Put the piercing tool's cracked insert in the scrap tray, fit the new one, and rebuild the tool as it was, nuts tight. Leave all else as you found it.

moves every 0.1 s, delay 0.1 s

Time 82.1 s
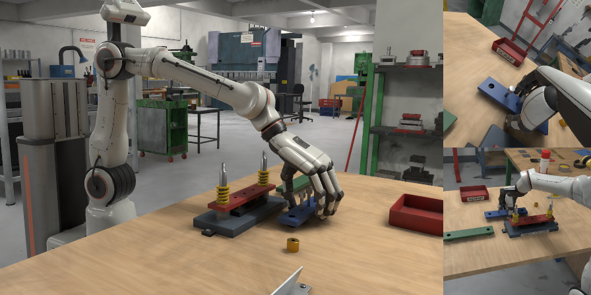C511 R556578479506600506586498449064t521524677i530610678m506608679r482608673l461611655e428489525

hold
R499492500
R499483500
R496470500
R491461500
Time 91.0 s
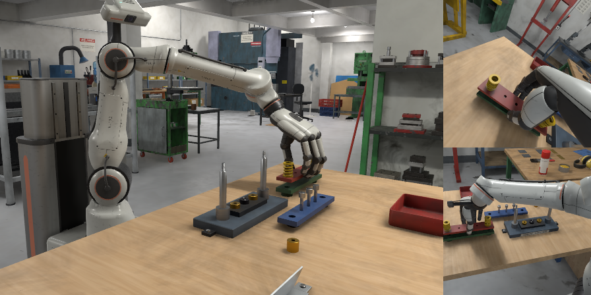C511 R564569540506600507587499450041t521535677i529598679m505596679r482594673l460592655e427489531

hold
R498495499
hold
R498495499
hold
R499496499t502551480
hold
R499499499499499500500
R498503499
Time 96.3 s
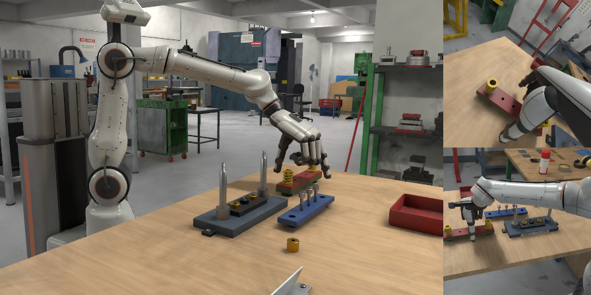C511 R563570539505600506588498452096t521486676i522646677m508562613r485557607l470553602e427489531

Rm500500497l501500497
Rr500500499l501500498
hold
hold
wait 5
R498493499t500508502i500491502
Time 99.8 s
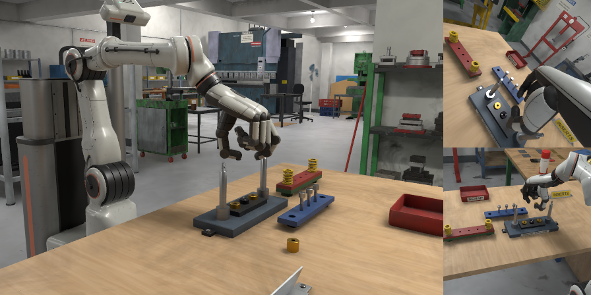C511 R518552477506600500598494482016t524540654i524593656m509562605r486557593l470556584e400492545

R498525498
R500517499
R499508500
hold
hold
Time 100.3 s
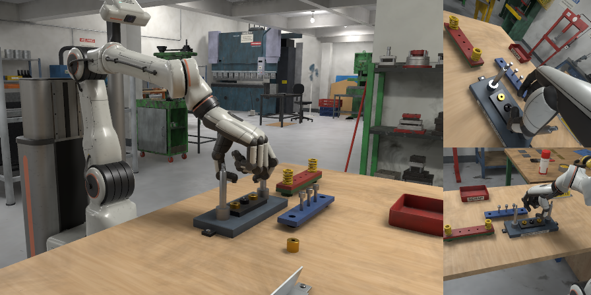C511 R516564476505600499598495483018t524539655i524595656m509562606r486557594l470556585e402492545

hold
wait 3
R501499500
hold
R500500500
hold
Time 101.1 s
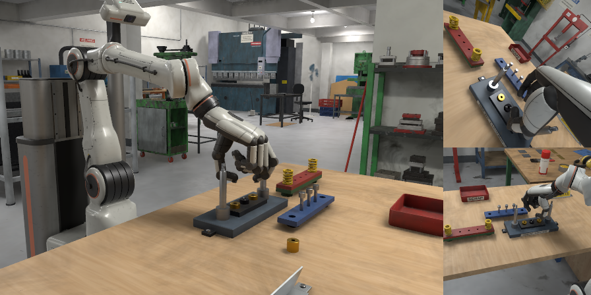C511 R516564476505600499598495483018t524539655i524595656m509562606r486557594l470556585e401492544

hold
R499510500
R499520499
R499526499
R499524499
R499519500
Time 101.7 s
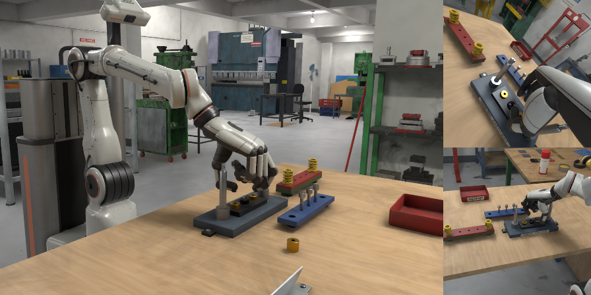C511 R516571476505600499598495483018t524539655i524595656m509562606r486557594l470556585e402491544

R499512500
R499505500
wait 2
R500501500t500503500i500498500
Rt500506500i501495500
Ri500495500
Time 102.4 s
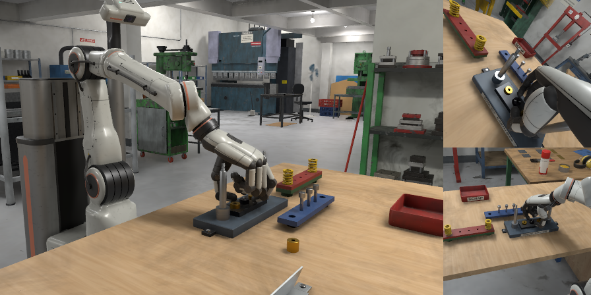C511 R516576476505600499598495483016t524540654i524594656m509562606r486557594l470556585e403491543

Rt500503500i500495500
Rt500501501i500495500
Ri501495500
Rt500501501i501495500
Rt500502499i501495498m500500499r500500499l500500499
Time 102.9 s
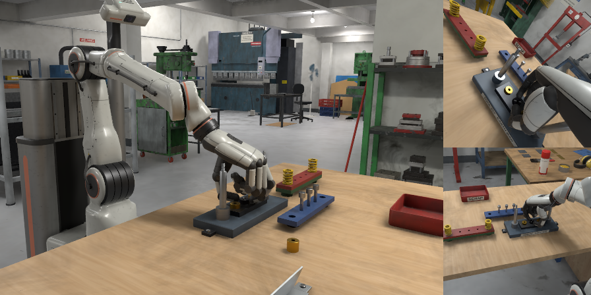C511 R516576476505600499598495483008t525545654i525587657m509561606r486557594l470556585e403491543

Rt501514494i502485492m500500496r500500496l500500497
Rt503525487i505476485m500499495l501500496
Rt504527486i506474484m500500495r500500496l501501496
R499495500t504529486i506473484m500500495r500500496l501501496
R499488500m500500495r500500496
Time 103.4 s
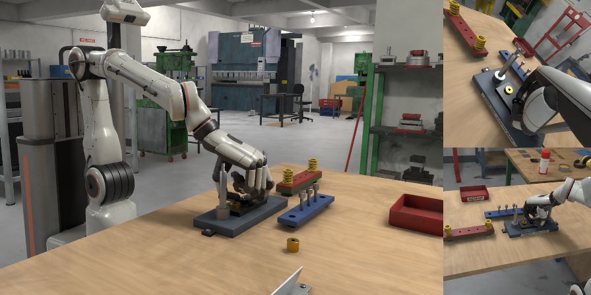C511 R516577476505600499598495483005t525547653i525585656m509561600r486557589l470556580e403491543

R500482500m500500496r500501496l501501497
R501477500m500500496r500501496l500501497
R508469499m500500496r500501496l500501497
R518463499500499499500m500500496r499501496l500501497
R532472498500497498500m500501497r499501497l500501497
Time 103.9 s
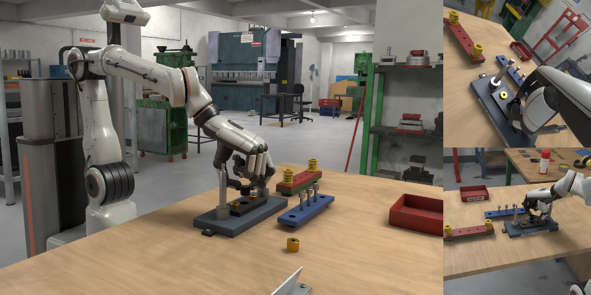C511 R517566476505600499598495483005t525547654i525585656m509561594r486558584l470558576e402491544

R543487497500496498500
R550498497500496498500m500502498r500502498l500501498
R551502497500496497500
R550503497500496496500
R550502497500496496500m500501499r499502499
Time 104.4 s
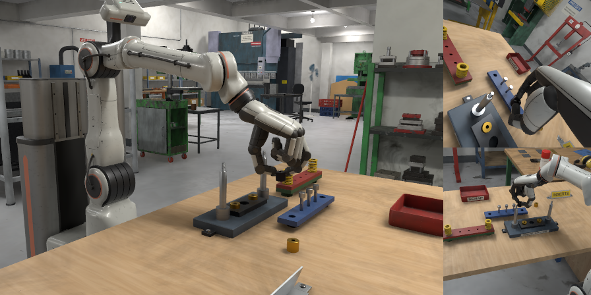C511 R540559474507600499599493489006t525547654i525585656m509563590r486560580l469560572e416489531

R550503498500496496500
R550503497500496495500
R550502497500497495500
R550502497499497496500
R550502497499496496500
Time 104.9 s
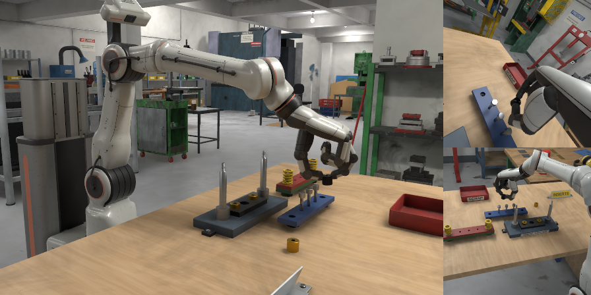C511 R568561473512599500599488496006t525547654i525585656m509564589r485561579l469560572e437491519

R550503497500496496500
R550502497500496495500
R550502497500496495500
R550502497500496495500
R549502497500496496500
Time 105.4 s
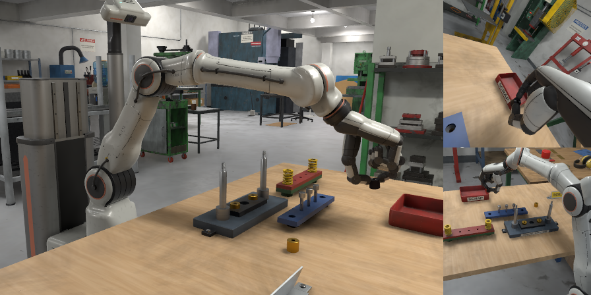C511 R596562471516599501599484504006t525547654i525585656m509564589r485561579l469560572e459501509

R547502497500497496500
R544501497500497496500
R538501497500497496500
R531501497500498496500
R519500498
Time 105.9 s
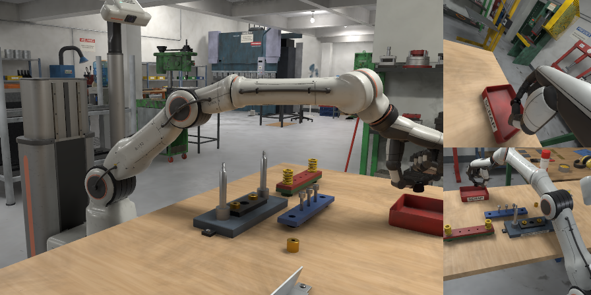C511 R620564470519598502597481511006t525547654i525585656m509564589r485561579l469560572e482521501

hold
R500498499
hold
hold
hold
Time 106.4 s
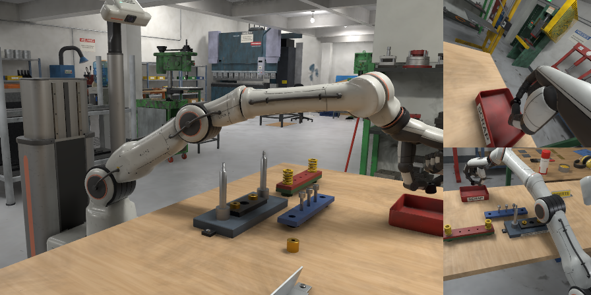C511 R626564470522598502597478511006t525547654i525585656m509564589r485561579l469560572e486528500

hold
R498499500
hold
hold
R497508501
R496518501
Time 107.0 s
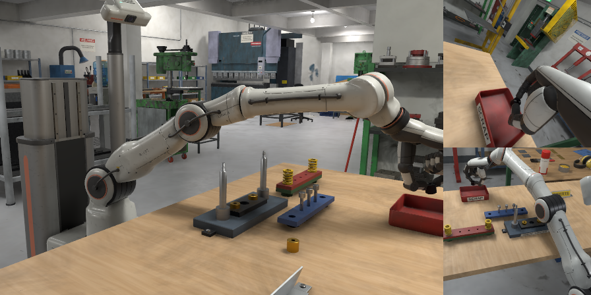C511 R626564470522598502597478511006t525547654i525585656m509564589r485561579l469560572e486527500

R497525501
R498527500
R498524500
R498516500
R498510500
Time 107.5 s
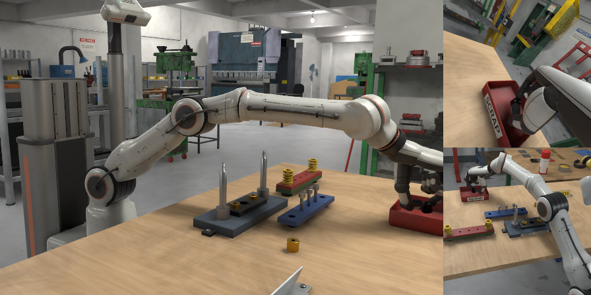C511 R625577470522598502597478511006t525547654i525585656m509564589r485561579l469560572e484524501

R499508500
hold
hold
hold
Rt502522489i504479489
Rt501508497i502492497
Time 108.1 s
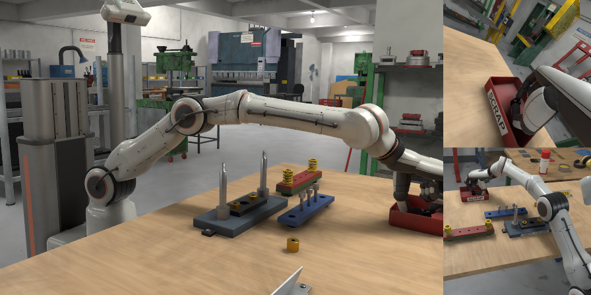C511 R625581470522598502597478511006t525547654i525585656m509564589r485561579l469560572e483523501

Rt500499500i500501500
Rt500498500
R499500500t500498500i500502500
Rt500498500
Rt500494500i499506499m500499503r500499502l500499502
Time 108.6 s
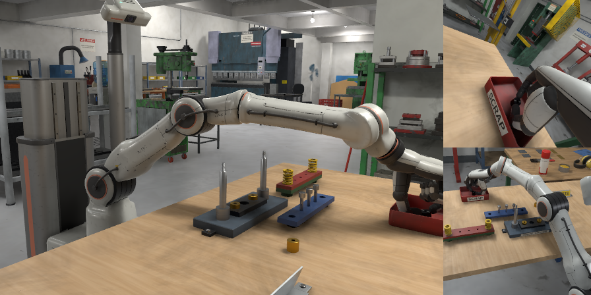C511 R625581470522598502597478511010t525545654i525588657m509564589r485561579l469560572e484524501

Rt499493500i498508499m500499508
Rt499495501i499506500m500499508r500497508l501497507
Rt500498500m500500509r500498505l502496506
R499497500m500499508r501496506l501498507
R499488500m500499507r500499507l500500504
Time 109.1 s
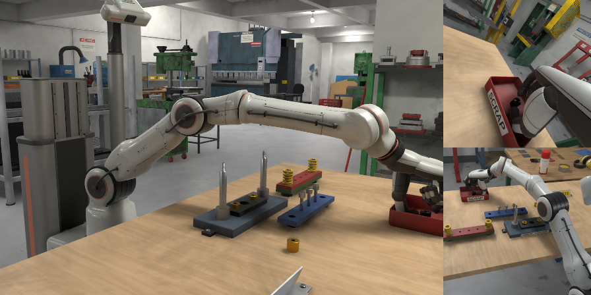C511 R625581470522598502597478511020t524538655i524595656m509563599r486558586l469556579e484524501

R498478500l500501504
R495470499m500500502r500501505
R490468496l501500502
R476478488500501501500m500500501l501499501
R462491481500502503500l501499501
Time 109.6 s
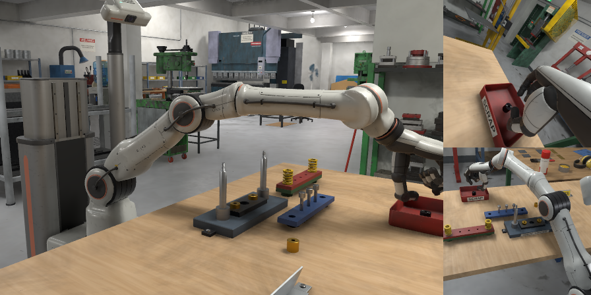C511 R622569469522598502597478511019t525538654i524595657m509562605r486557594l469556584e482522501

R455498478500502503500
R454499478500502503500
R454500479500502503500
R453501478500502503500
R454501478500502504500
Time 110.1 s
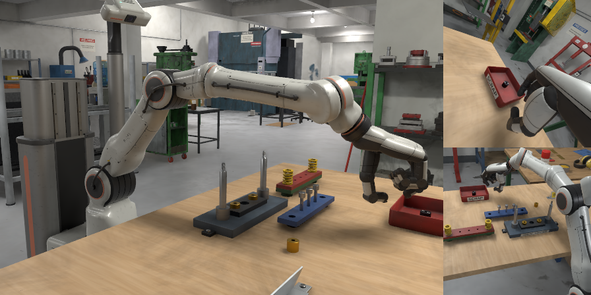C511 R598568457518598501598482507019t525538654i524595657m509562605r486557594l470555584e466507502

R453501478500502504500
R454501478500502504500
R454501478500502504500
R454501478500502504500
R454501478500502504500
